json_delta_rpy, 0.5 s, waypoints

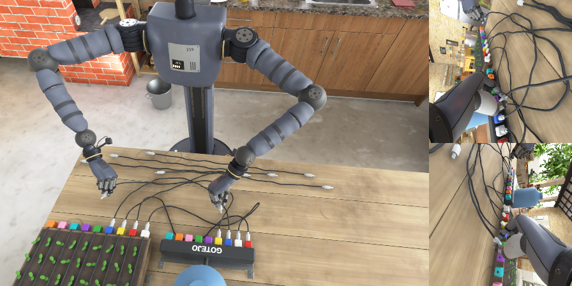R 581 -242 83, 57 -13 -81, 28 96 4, 2, tips 16 34 124, 16 59 126, 6 44 67, -10 41 60, -21 41 54. L 565 209 83, 49 17 -86, -27 96 4, 2, tips 15 -35 125, 16 -59 126, 6 -44 65, -10 -42 58, -21 -41 52. Base. Camera 971 241 990, -61 -8 -79, -14 99 1

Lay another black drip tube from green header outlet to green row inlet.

{"right": {"position": {"x": 56.3, "y": 6.8, "z": -22.6}, "rotation": {"roll": -1.7, "pitch": 3.3, "yaw": 17.6}, "grip": 0.00, "thumb": {"thumb_x": -0.2, "thumb_y": 5.8, "thumb_z": -1.1}, "index": {"index_x": 0.0, "index_y": -6.0, "index_z": -1.1}, "middle": {"middle_x": 0.0, "middle_y": 0.0, "middle_z": 0.8}, "ring": {"ring_x": -0.6, "ring_y": 0.4, "ring_z": -0.3}, "little": {"little_x": -0.1, "little_y": 0.0, "little_z": 0.8}}, "left": {"position": {"x": 53.5, "y": -63.6, "z": -23.1}, "rotation": {"roll": -2.0, "pitch": -2.1, "yaw": -12.3}, "grip": 0.00, "thumb": {"thumb_x": 1.1, "thumb_y": -7.1, "thumb_z": -2.0}, "index": {"index_x": 0.7, "index_y": 7.9, "index_z": -2.0}, "middle": {"middle_x": 0.0, "middle_y": 0.0, "middle_z": -0.7}, "ring": {"ring_x": 0.0, "ring_y": -0.5, "ring_z": -0.9}, "little": {"little_x": 0.1, "little_y": -0.8, "little_z": -0.9}}}
